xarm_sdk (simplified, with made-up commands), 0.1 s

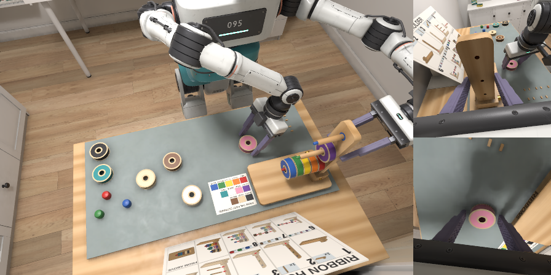R 427 -8 30, 6 -34 -94, 99 17 0, 79. L 578 175 196, 0 -82 -57, -100 0 0, 60. Base. Camera 779 -252 799, -47 12 -88, 25 97 -1
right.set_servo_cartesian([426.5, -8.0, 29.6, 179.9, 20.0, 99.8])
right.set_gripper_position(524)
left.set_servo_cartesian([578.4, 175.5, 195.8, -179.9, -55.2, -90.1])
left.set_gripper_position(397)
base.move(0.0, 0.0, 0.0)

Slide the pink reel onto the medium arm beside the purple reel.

right.set_servo_cartesian([426.6, -8.1, 27.6, 180.1, 19.8, 99.9])
right.set_gripper_position(258)
left.set_servo_cartesian([578.4, 175.4, 195.8, -179.8, -55.2, -90.1])
left.set_gripper_position(331)
